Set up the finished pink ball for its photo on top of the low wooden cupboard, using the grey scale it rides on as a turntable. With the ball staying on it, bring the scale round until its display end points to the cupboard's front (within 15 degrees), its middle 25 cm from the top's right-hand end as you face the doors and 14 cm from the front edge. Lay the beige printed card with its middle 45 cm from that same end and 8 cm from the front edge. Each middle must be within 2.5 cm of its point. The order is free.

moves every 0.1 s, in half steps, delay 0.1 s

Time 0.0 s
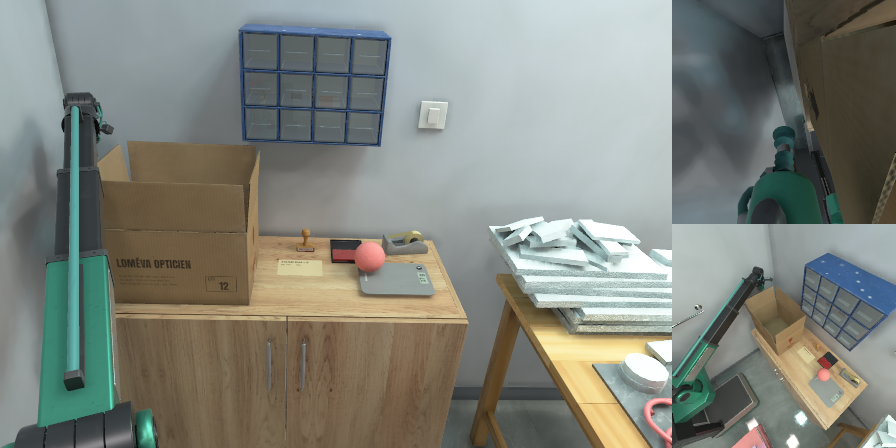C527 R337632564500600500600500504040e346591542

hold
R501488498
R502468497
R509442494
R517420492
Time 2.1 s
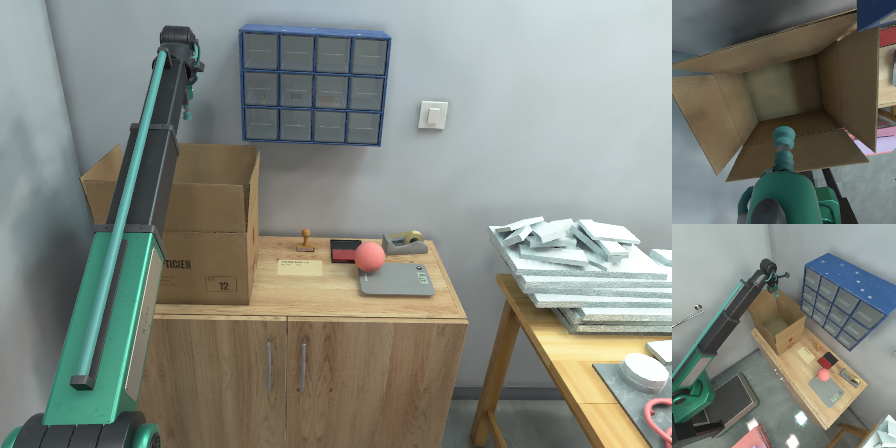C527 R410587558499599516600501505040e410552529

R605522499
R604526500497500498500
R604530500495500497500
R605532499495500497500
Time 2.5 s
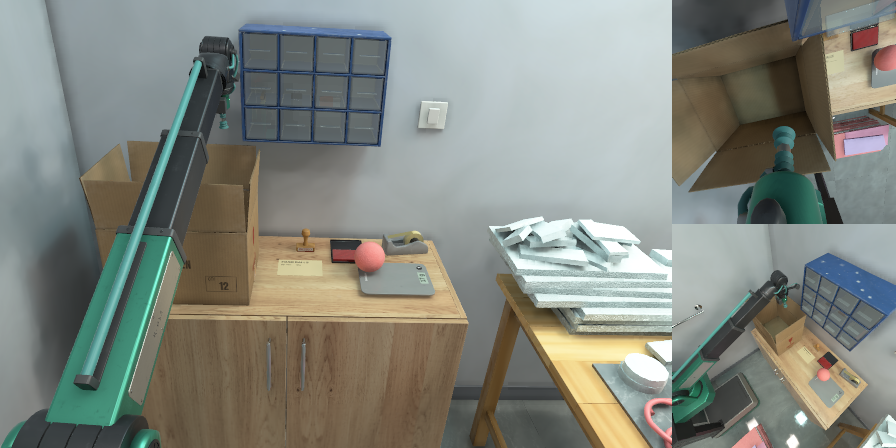C527 R433593558500599514600499504040e429556529

R600536498494500498500
R598540499494500498500
R598542502494500498500
R598544502493500500500
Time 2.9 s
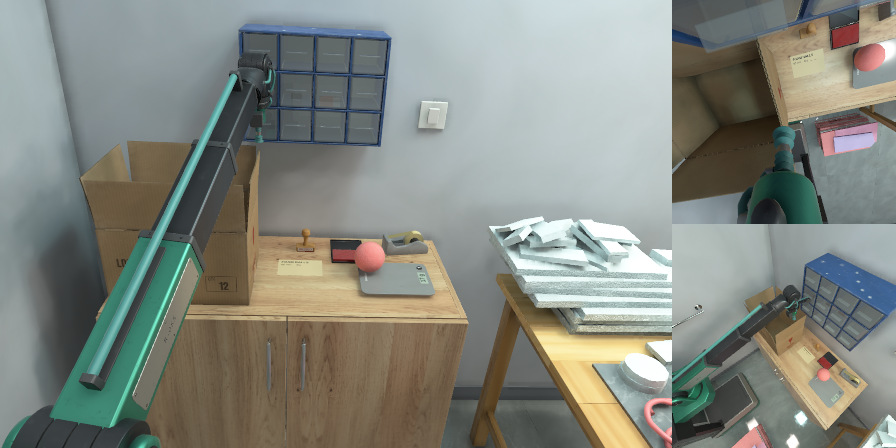C527 R456601558502600510600498504040e449563531

R597548500493500500500
R594550501493500500500
R594552501492500502500
R594554501492500502500
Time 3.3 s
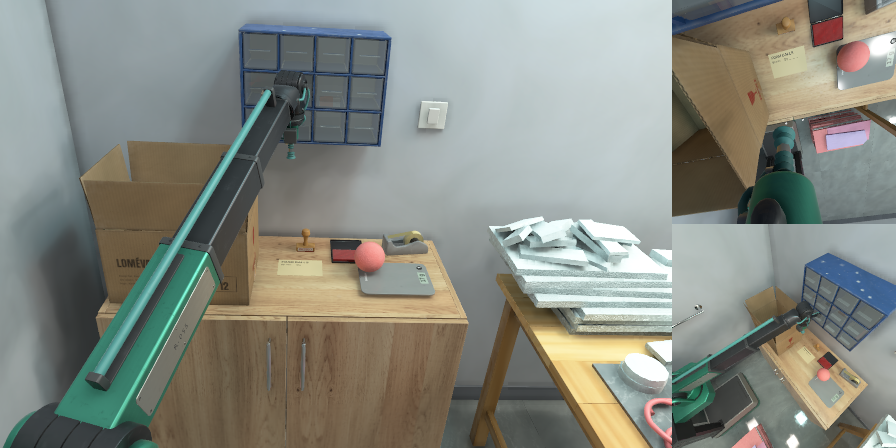C527 R477612558501600504600499504040e468572534

R591558501494500501500
R592560500497500501500
R587560501
R585562502
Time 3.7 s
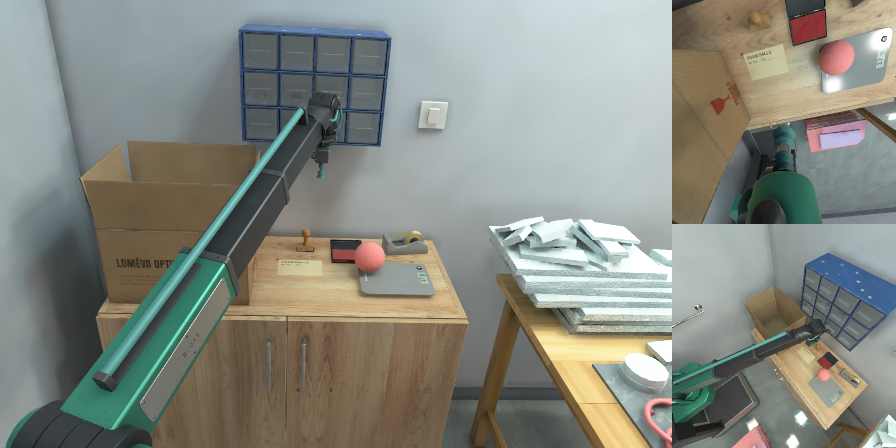C527 R497625558500600500600500504040e487583536

R585566502
R584564501
R580566499
R582570500
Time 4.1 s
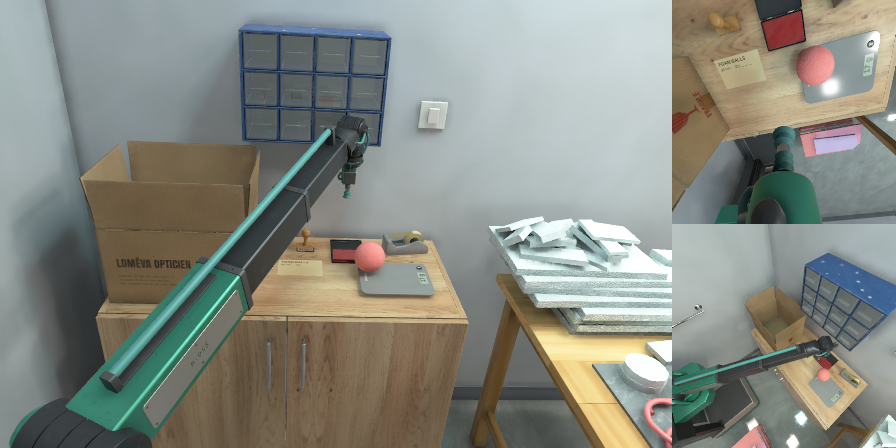C527 R516639559500600500600500504040e504595537

R581572502
R578572502
R577574501
R577578501
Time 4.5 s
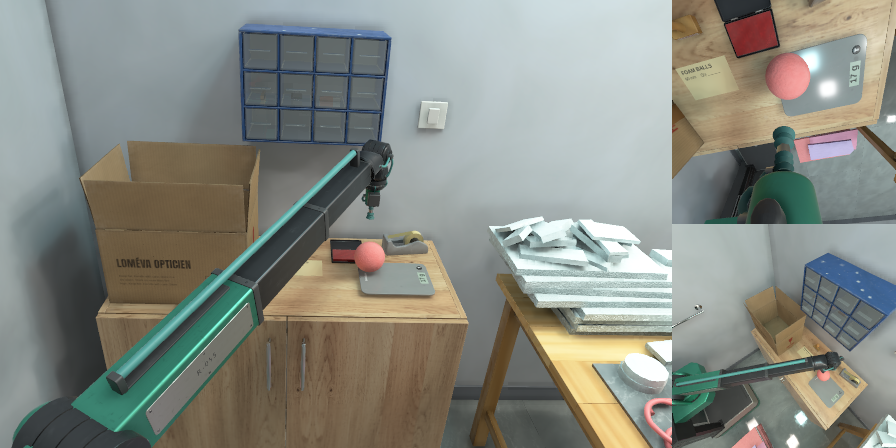C527 R534655559500600500600500504040e520609537

R575576500
R569574501
R559566502
R545550502
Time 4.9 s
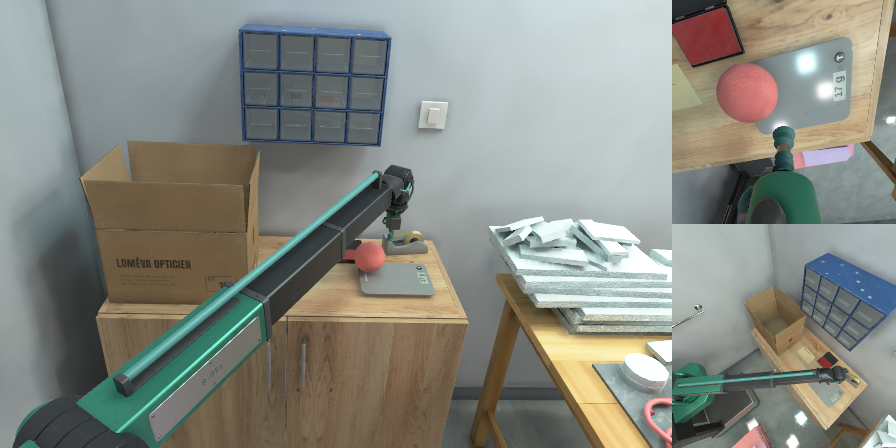C527 R550672559500600500600500504040e535624538

R526528501
R510510500
hold
hold
